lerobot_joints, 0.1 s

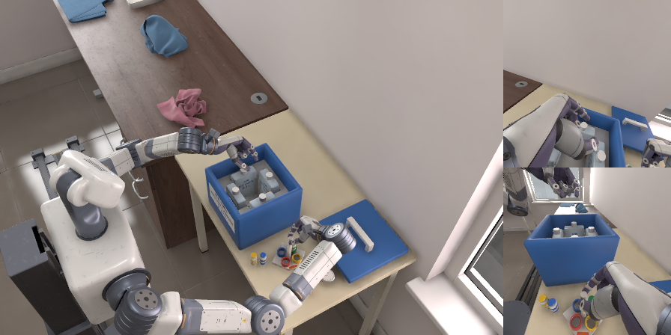R joints 59 19 -38 54 91 -93 -30, 601 -100 130, -51 24 -82, 43 90 0, 3, tips 15 34 124, 16 57 126, 7 45 62, -10 42 56, -22 42 51. L joints 43 39 -30 125 33 -81 97, 580 132 289, 38 -66 -65, -87 -50 0, 20, tips 15 -22 124, 15 -71 125, 6 -43 74, -10 -41 66, -21 -39 59. Torso joints 636. Base. Camera 62 -807 1557, 31 56 -77, 87 -49 -1
{"right_j1.pos": 59.0, "right_j2.pos": 19.0, "right_j3.pos": -38.2, "right_j4.pos": 53.8, "right_j5.pos": 90.7, "right_j6.pos": -92.6, "right_j7.pos": -30.3, "right_grip.pos": 3, "right_thumb_x.pos": 15.1, "right_thumb_y.pos": 33.5, "right_thumb_z.pos": 124.5, "right_index_x.pos": 15.8, "right_index_y.pos": 57.2, "right_index_z.pos": 125.7, "right_middle_x.pos": 6.9, "right_middle_y.pos": 45.0, "right_middle_z.pos": 62.4, "right_ring_x.pos": -9.7, "right_ring_y.pos": 42.3, "right_ring_z.pos": 55.7, "right_little_x.pos": -22.1, "right_little_y.pos": 41.7, "right_little_z.pos": 50.5, "left_j1.pos": 43.5, "left_j2.pos": 38.6, "left_j3.pos": -30.4, "left_j4.pos": 124.9, "left_j5.pos": 33.2, "left_j6.pos": -81.4, "left_j7.pos": 97.2, "left_grip.pos": 21, "left_thumb_x.pos": 15.0, "left_thumb_y.pos": -22.3, "left_thumb_z.pos": 124.3, "left_index_x.pos": 15.3, "left_index_y.pos": -70.9, "left_index_z.pos": 125.1, "left_middle_x.pos": 6.3, "left_middle_y.pos": -43.4, "left_middle_z.pos": 73.7, "left_ring_x.pos": -10.3, "left_ring_y.pos": -40.6, "left_ring_z.pos": 65.7, "left_little_x.pos": -21.4, "left_little_y.pos": -38.8, "left_little_z.pos": 59.5, "t1.pos": 635.8, "forward.pos": 0.0, "left.pos": 0.0, "turn_left.pos": 0.0}

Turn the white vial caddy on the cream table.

{"right_j1.pos": 59.2, "right_j2.pos": 18.9, "right_j3.pos": -38.2, "right_j4.pos": 53.3, "right_j5.pos": 90.7, "right_j6.pos": -92.8, "right_j7.pos": -30.7, "right_grip.pos": 0, "right_thumb_x.pos": 16.0, "right_thumb_y.pos": 44.7, "right_thumb_z.pos": 120.6, "right_index_x.pos": 17.7, "right_index_y.pos": 45.3, "right_index_z.pos": 121.5, "right_middle_x.pos": 6.8, "right_middle_y.pos": 45.0, "right_middle_z.pos": 62.2, "right_ring_x.pos": -9.8, "right_ring_y.pos": 42.5, "right_ring_z.pos": 55.6, "right_little_x.pos": -21.7, "right_little_y.pos": 41.7, "right_little_z.pos": 50.4, "left_j1.pos": 43.4, "left_j2.pos": 38.7, "left_j3.pos": -30.4, "left_j4.pos": 124.9, "left_j5.pos": 33.2, "left_j6.pos": -81.3, "left_j7.pos": 97.2, "left_grip.pos": 20, "left_thumb_x.pos": 15.6, "left_thumb_y.pos": -22.6, "left_thumb_z.pos": 124.2, "left_index_x.pos": 15.2, "left_index_y.pos": -70.5, "left_index_z.pos": 125.1, "left_middle_x.pos": 6.2, "left_middle_y.pos": -43.5, "left_middle_z.pos": 73.9, "left_ring_x.pos": -10.4, "left_ring_y.pos": -40.6, "left_ring_z.pos": 65.2, "left_little_x.pos": -21.1, "left_little_y.pos": -39.4, "left_little_z.pos": 58.9, "t1.pos": 635.9, "forward.pos": 0.0, "left.pos": -0.2, "turn_left.pos": 0.0}
